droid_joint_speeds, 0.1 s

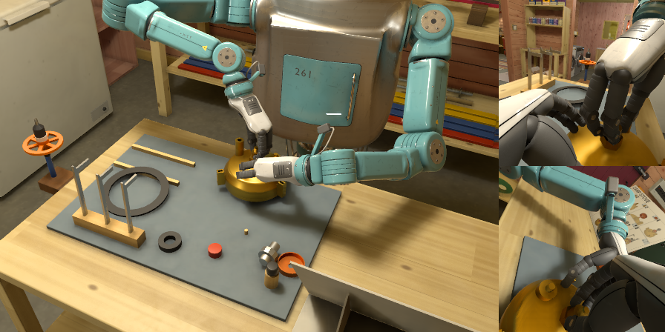R joints 116 49 -114 139 58 -50 57, 383 -100 110, 0 0 -100, 70 72 0, 12, tips 15 32 124, 21 59 125, 4 61 126. L joints 50 9 -42 85 86 -75 2, 419 -82 87, -62 -43 -66, -50 86 -9, 66, tips 16 -7 124, 21 -87 125, 4 -88 125. Torso joints 287. Base. Camera 1243 112 792, -75 -20 -64, -27 96 1

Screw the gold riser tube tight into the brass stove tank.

[-0.26, -0.73, 0.34, 0.14, -0.20, -1.78, 2.32, 1.00, 0.000, 0.000, 0.000, 0.000, 0.000, 0.000, 0.000, 0.000, 0.000, 0.00, 0.00, 0.00, -0.01, 0.00, 0.00, 0.00, 0.29, 0.000, 0.000, 0.000, 0.000, 0.000, 0.000, 0.000, 0.000, 0.000, 0.000, 0.000, 0.000, 0.00]
